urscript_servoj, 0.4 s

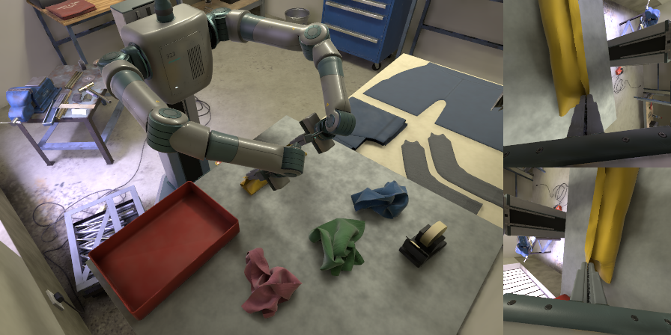R joints 95 14 -114 61 -45 103 -46, 581 -108 63, -67 1 -74, 74 -1 -67, 2. L joints 96 13 -117 60 -44 103 -50, 585 115 62, -67 1 -75, -75 1 67, 2. Torso joints 660. Base. Camera 1134 -585 887, -51 45 -73, 70 71 -5
servoj([1.6628, 0.2404, -1.9938, 1.0671, -0.7856, 1.8007, -0.8070]) # right
rq_move(251) # right
servoj([1.6833, 0.2240, -2.0486, 1.0498, -0.7702, 1.8021, -0.8710]) # left
rq_move(251) # left
set_torso([0.660])
set_base([0.000, 0.000, 0.0000])

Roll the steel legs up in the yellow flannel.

servoj([1.6658, 0.2440, -1.9951, 1.0865, -0.7848, 1.7954, -0.7910]) # right
rq_move(249) # right
servoj([1.6853, 0.2399, -2.0442, 1.0767, -0.7645, 1.7881, -0.8592]) # left
rq_move(249) # left
set_base([0.000, 0.000, 0.0003])
